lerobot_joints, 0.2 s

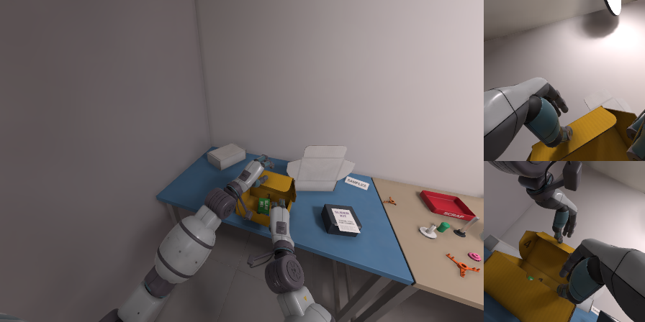R joints 12 12 -34 118 -53 -38 57, 636 6 986, 82 6 -57, 57 5 82, 16, tips 21 40 153, 30 76 155, 6 76 154. L joints 24 21 -18 116 22 -19 5, 728 68 1116, 80 -40 -45, -41 20 -89, 34, tips 21 -33 152, 30 -87 155, 6 -87 155. Torso joints 547. Base. Head 15 33. Camera 141 23 1547, 81 22 -54, 26 -97 0
{"right_j1.pos": 12.2, "right_j2.pos": 12.1, "right_j3.pos": -33.9, "right_j4.pos": 118.4, "right_j5.pos": -53.5, "right_j6.pos": -38.4, "right_j7.pos": 56.6, "right_grip.pos": 13, "right_thumb_x.pos": 21.3, "right_thumb_y.pos": 39.6, "right_thumb_z.pos": 153.0, "right_index_x.pos": 29.7, "right_index_y.pos": 76.1, "right_index_z.pos": 154.6, "right_middle_x.pos": 5.9, "right_middle_y.pos": 75.9, "right_middle_z.pos": 154.2, "left_j1.pos": 24.3, "left_j2.pos": 21.0, "left_j3.pos": -17.8, "left_j4.pos": 115.8, "left_j5.pos": 21.6, "left_j6.pos": -19.1, "left_j7.pos": 5.2, "left_grip.pos": 28, "left_thumb_x.pos": 21.1, "left_thumb_y.pos": -32.9, "left_thumb_z.pos": 152.1, "left_index_x.pos": 29.7, "left_index_y.pos": -86.9, "left_index_z.pos": 155.0, "left_middle_x.pos": 5.7, "left_middle_y.pos": -87.3, "left_middle_z.pos": 154.5, "t1.pos": 546.9, "forward.pos": 0.0, "left.pos": 0.0, "turn_left.pos": 0.0, "pan.pos": 14.9, "tilt.pos": 32.9}

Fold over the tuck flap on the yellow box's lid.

{"right_j1.pos": 12.3, "right_j2.pos": 12.0, "right_j3.pos": -33.8, "right_j4.pos": 118.2, "right_j5.pos": -53.6, "right_j6.pos": -38.3, "right_j7.pos": 56.8, "right_grip.pos": 19, "right_thumb_x.pos": 21.4, "right_thumb_y.pos": 32.3, "right_thumb_z.pos": 154.4, "right_index_x.pos": 29.7, "right_index_y.pos": 75.9, "right_index_z.pos": 154.2, "right_middle_x.pos": 5.9, "right_middle_y.pos": 76.0, "right_middle_z.pos": 154.3, "left_j1.pos": 24.4, "left_j2.pos": 20.8, "left_j3.pos": -18.0, "left_j4.pos": 115.1, "left_j5.pos": 21.6, "left_j6.pos": -18.4, "left_j7.pos": 5.0, "left_grip.pos": 35, "left_thumb_x.pos": 21.1, "left_thumb_y.pos": -24.9, "left_thumb_z.pos": 154.1, "left_index_x.pos": 29.7, "left_index_y.pos": -87.0, "left_index_z.pos": 155.0, "left_middle_x.pos": 5.6, "left_middle_y.pos": -87.7, "left_middle_z.pos": 154.6, "t1.pos": 546.4, "forward.pos": 0.0, "left.pos": 0.0, "turn_left.pos": 0.0, "pan.pos": 14.9, "tilt.pos": 32.9}
